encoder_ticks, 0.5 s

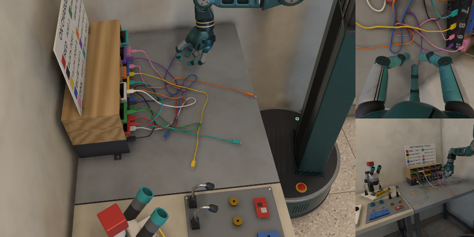R joints -5 -3 94 21 -94 37, 419 58 97, 48 -3 -88, 70 -59 40, 24, tips 0 -20 152, 17 10 152, -17 10 152. Torso joints 824. Base. Camera 245 1081 1058, 13 -61 -78, -99 -14 -6
1993,2013,3122,2290,975,2469,24,0,-20,152,17,10,152,-17,10,152,824,0,0,2048

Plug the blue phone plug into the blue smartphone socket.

1934,2121,2904,2200,948,2525,24,0,-21,152,17,10,152,-18,10,152,824,0,0,2048
